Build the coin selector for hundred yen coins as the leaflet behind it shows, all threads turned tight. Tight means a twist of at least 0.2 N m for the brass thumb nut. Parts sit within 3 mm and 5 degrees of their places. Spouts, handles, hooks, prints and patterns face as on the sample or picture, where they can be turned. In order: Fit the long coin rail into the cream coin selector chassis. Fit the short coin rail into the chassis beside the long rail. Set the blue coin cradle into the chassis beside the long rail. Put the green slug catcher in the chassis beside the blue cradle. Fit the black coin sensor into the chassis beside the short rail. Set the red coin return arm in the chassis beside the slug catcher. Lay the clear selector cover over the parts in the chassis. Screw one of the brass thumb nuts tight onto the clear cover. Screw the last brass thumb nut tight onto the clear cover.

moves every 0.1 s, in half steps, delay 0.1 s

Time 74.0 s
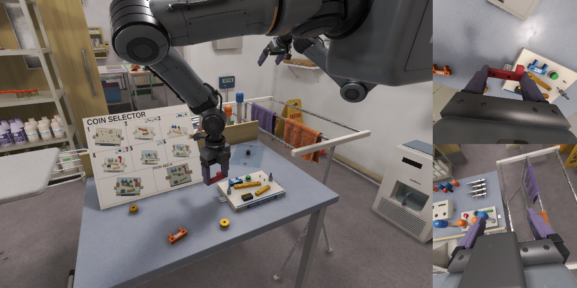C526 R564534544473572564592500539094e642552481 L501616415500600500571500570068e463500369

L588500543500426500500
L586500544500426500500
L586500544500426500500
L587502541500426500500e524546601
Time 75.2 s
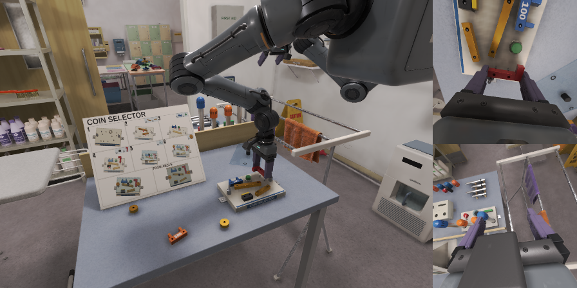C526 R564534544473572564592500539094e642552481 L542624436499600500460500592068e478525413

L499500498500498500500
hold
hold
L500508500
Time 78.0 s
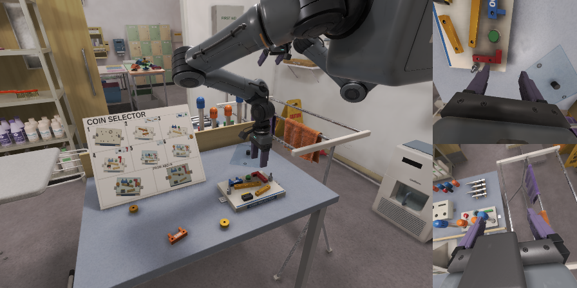C526 R564534544473572564592500539094e642552481 L540619453500600500472500596064e480520422

L491500605500524500500
L491500605500524500493
L493500604500524500500
L491504601500522500496
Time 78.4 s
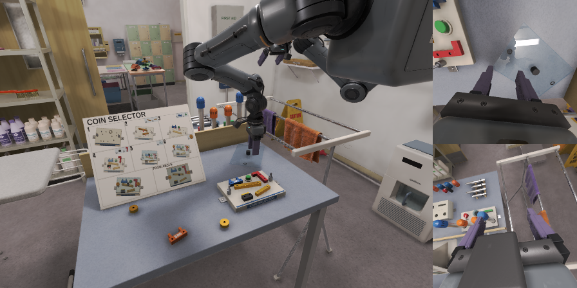C526 R564534544473572564592500539094e642552481 L538619474500600500488500599049e485519431

L493512589500520500500e543490546
L495518571503516501500
L496520544503510501500
L498520519
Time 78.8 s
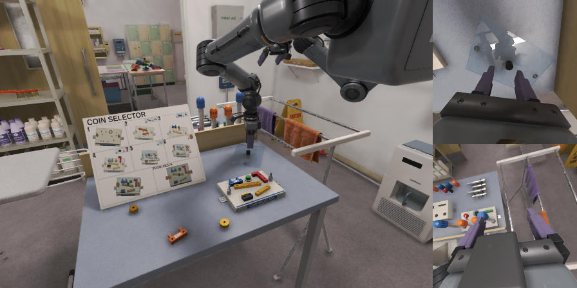C526 R564534544473572564592500539094e642552481 L537622492500600500502500600046e495517441

L498512505
L500504500500500500500
L500500500
hold
L500502500
L500510500
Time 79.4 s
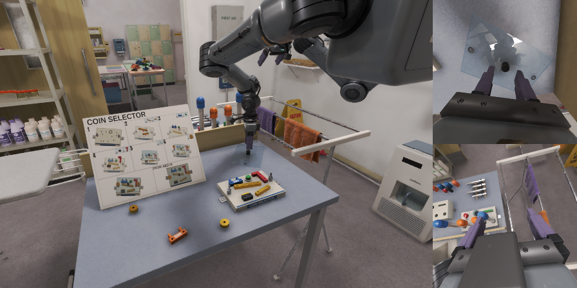C526 R564534544473572564592500539094e642552481 L537624493500600500503500600046e497518442

L500520500
L500534500
L500544500500500500483
L500538500
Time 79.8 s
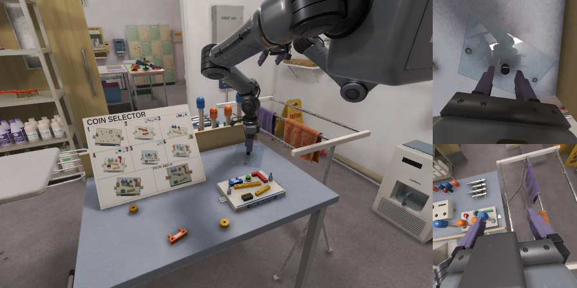C526 R564534544473572564592500539094e642552481 L537630493500600500502500600046e500522443

L501524502
L501512502
hold
hold
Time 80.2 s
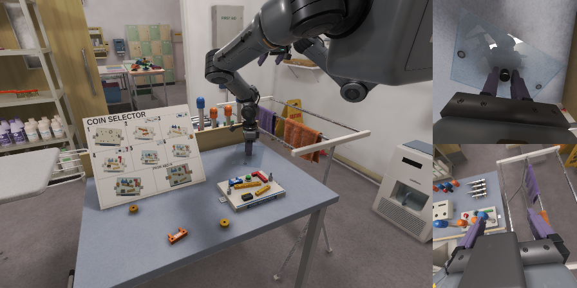C526 R564534544473572564592500539094e642552481 L537634493500600500502500600029e502524443

L498498501500500500471
hold
L500500500
hold
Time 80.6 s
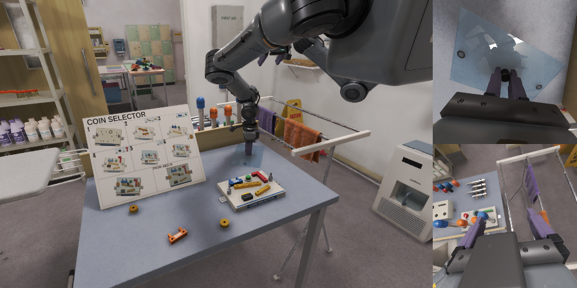C526 R564534544473572564592500539094e642552481 L537634493500600500502500600019e502524443

L500498500
L500490500
L500476500
L499456498
L498438492500502500500
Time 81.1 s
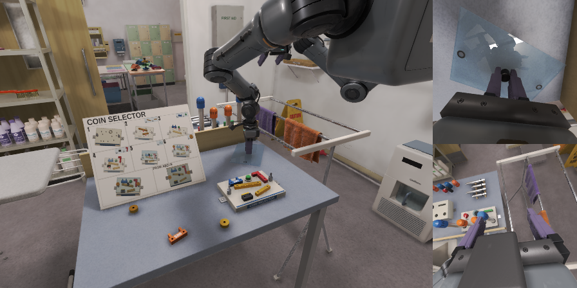C526 R564534544473572564592500539094e642552481 L537631493500600500502500600019e501523443

L497424475500510500500e457456489
L494424452500518500500e448454478
L491444427498526501500e444464464
L489468408498532501500e446478454
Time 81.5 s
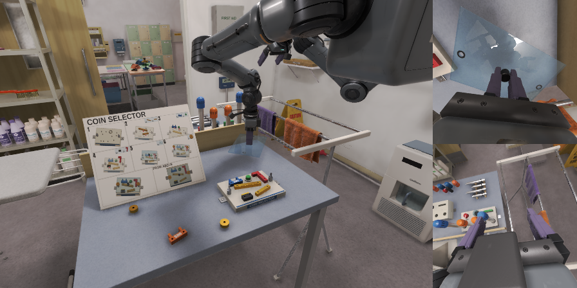C526 R564534544473572564592500539094e642552481 L536614483500600501515499599019e488513437

L489488399500534500500e451486450
L489496399499534498500
L489500399497534499500
L489500399498536501500
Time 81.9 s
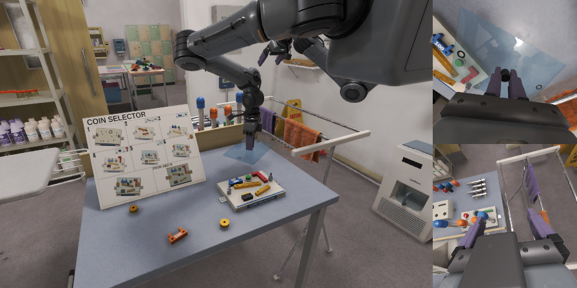C526 R564534544473572564592500539094e642552481 L533612461500600500540500592019e478510425

L488500398500536500500
L488502398500534500500
L486502398500534500500
L489502404500534500500
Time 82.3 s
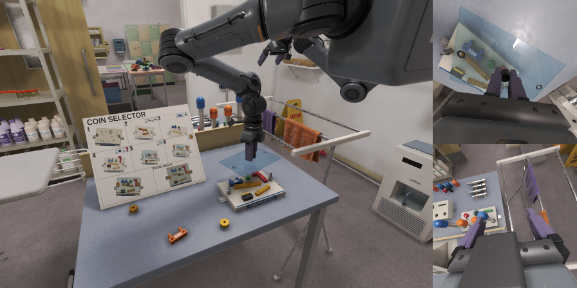C526 R564534544473572564592500539094e642552481 L531613438500600501563500577019e470510411

L489508415498530501500e479496444
L492512431497524499500e486496456
L495514456499516498500
L496516478500508500500
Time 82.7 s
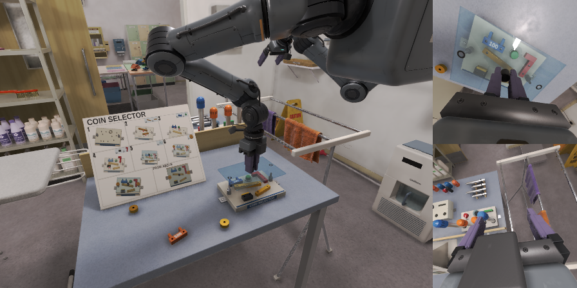C526 R564534544473572564592500539094e642552481 L529615423500600500577500564019e467510400

L498510492
hold
hold
hold
hold
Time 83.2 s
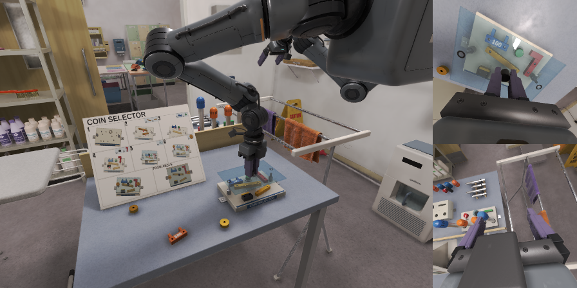C526 R564534544473572564592500539094e642552481 L529616422500600500577500563019e467510399

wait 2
L503508501
L503518501
L503522501
L500520500
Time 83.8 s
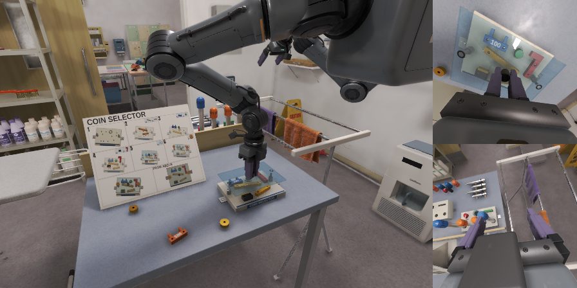C526 R564534544473572564592500539094e642552481 L529619422500600500577500563019e467511400

L500518500
L500518500
L500516500
L500514500
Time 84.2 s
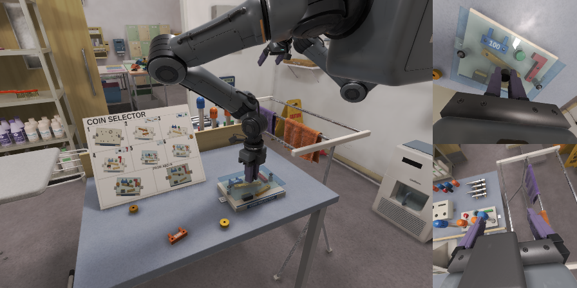C526 R564534544473572564592500539094e642552481 L529624422500600500577500563019e468514400

hold
hold
L500502500
hold
L500504500500500500511
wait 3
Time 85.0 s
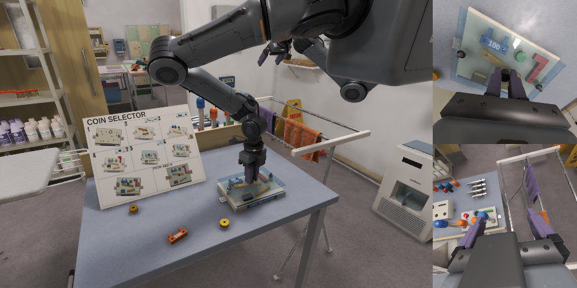C526 R564534544473572564592500539094e642552481 L529624422500600500577500563019e469515400

hold
hold
L500496500
L500488500
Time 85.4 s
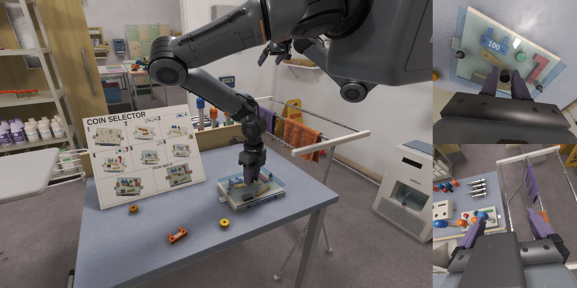C526 R564534544473572564592500539094e642552481 L529625422500600500577500563030e469515400

L499476498
L494458492500492500500
L487446482500478500505
L475458461500456500500
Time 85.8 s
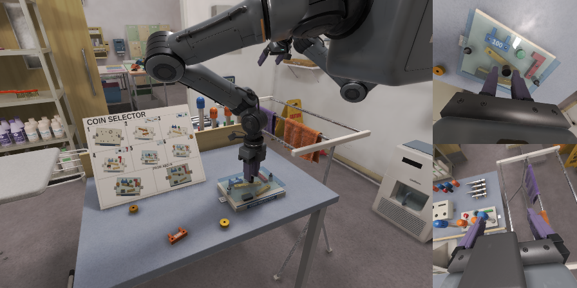C526 R564534544473572564592500539094e642552481 L528616420500600500572500569030e466510395

L463478444500436500509
L458492433500428500500e488468398
L458498433500426500504e494464397
L459500435500426500500
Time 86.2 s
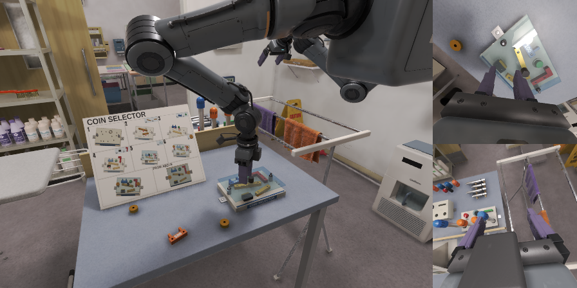C526 R564534544473572564592500539094e642552481 L520613407500600500528500596043e463503374

L459502435500428500503
L458502433500426500500
L457502436500426500504
L457510436500428500500
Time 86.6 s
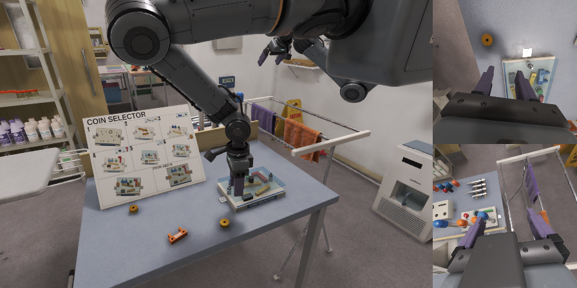C526 R564534544473572564592500539094e642552481 L512613394500600500479500598050e466497357

L460520437500430500500
L465536448500442500500
L474548462500456500500
L487542482500476500500
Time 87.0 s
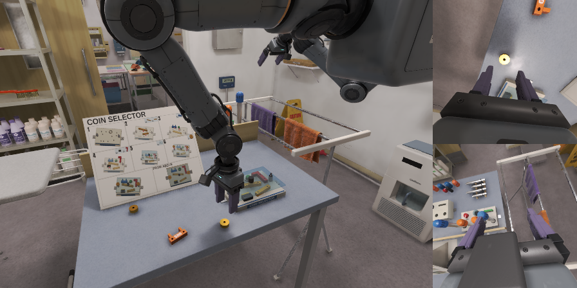C526 R564534544473572564592500539094e642552481 L503621381500600500433500574050e469491346

L497530493500492500503
hold
L499504498
hold
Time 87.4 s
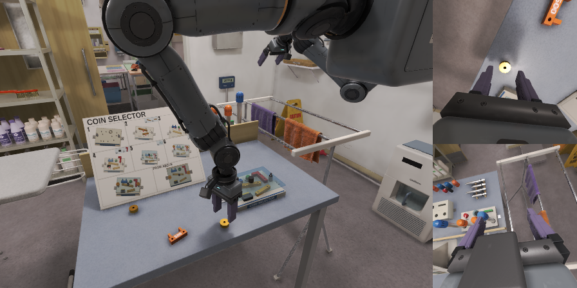C526 R564534544473572564592500539094e642552481 L502625380500600500430500572050e469493348

L500500500
hold
hold
L501510502
L501520502
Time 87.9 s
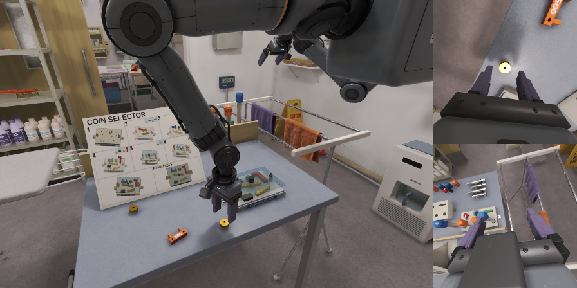C526 R564534544473572564592500539094e642552481 L502625380500600500430500572053e469493348

L500534500
L500544500500498500483
L502538499
L502524499500500500460
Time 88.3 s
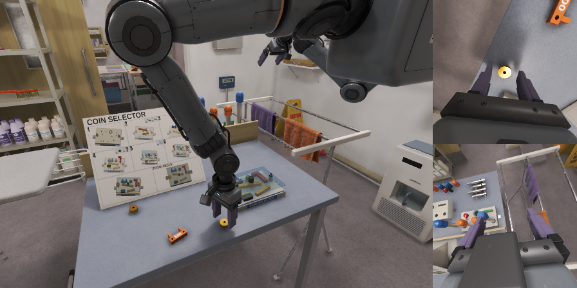C526 R564534544473572564592500539094e642552481 L503633380500600500430500571053e467500356

L500512500500500500460
L500504500500500500460
L498500501500500500461
hold
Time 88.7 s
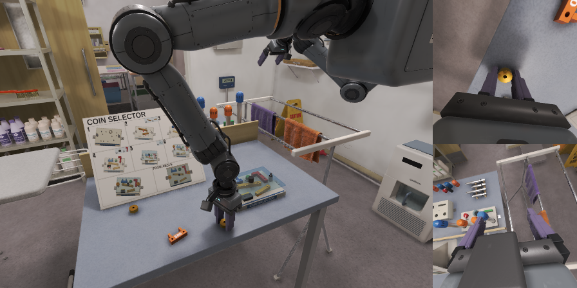C526 R564534544473572564592500539094e642552481 L503635380500600500430500571028e466501357

hold
L500496500
L500488500
L500474500
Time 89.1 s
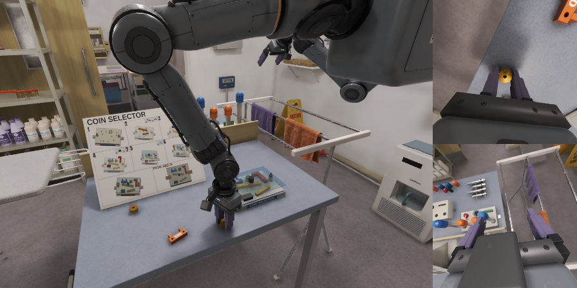C526 R564534544473572564592500539094e642552481 L503635380500600500430500571028e466501357

L502450504500496500500
L503430512500488500500
L505424531500466500500
L508432551500444500500
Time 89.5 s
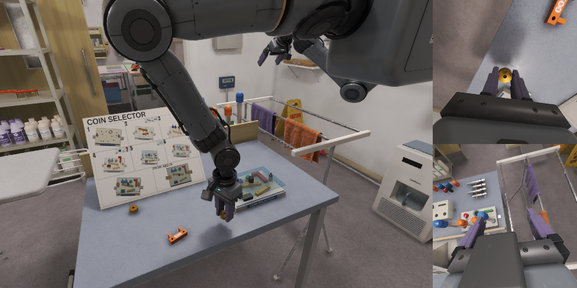C526 R564534544473572564592500539094e642552481 L503625381500600500427500568028e468494349

L511454567500430500500
L513476571500424500500
L514492573500422500500
L513500571500422500500
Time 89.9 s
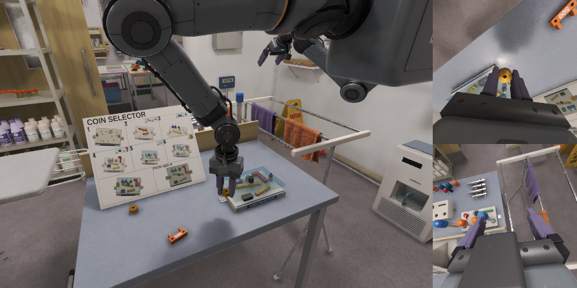C526 R564534544473572564592500539094e642552481 L505614394500600500403500526028e467493351

L513506571500424500500
L512512565500430500500
L507516545500450500500
L505516524500472500500
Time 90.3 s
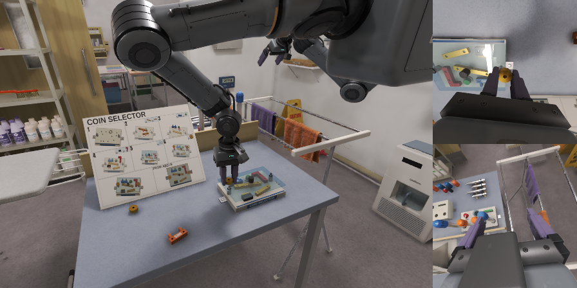C526 R564534544473572564592500539094e642552481 L508616411500600500406500466028e464502369

L502510508500488500500
hold
L500500500
hold
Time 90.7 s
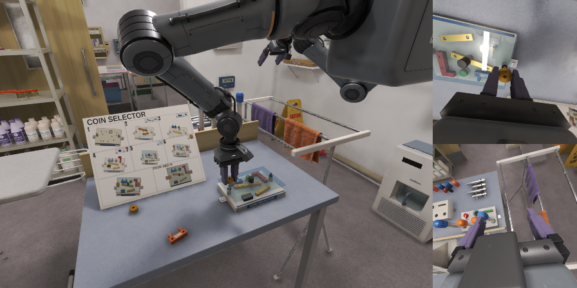C526 R564534544473572564592500539094e642552481 L508618413500600500409500458028e464504370

hold
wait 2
L500508500
L501518502
L501522502
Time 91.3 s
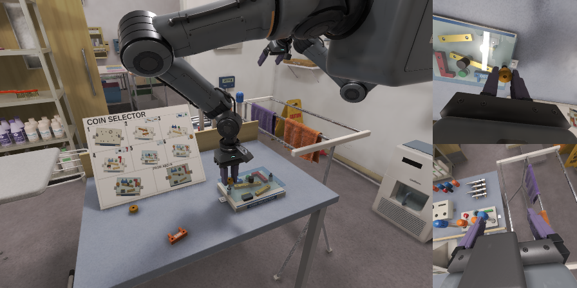C526 R564534544473572564592500539094e642552481 L508619413500600500409500458028e464504371

L500520500
L499516498
L500514500
L500508500
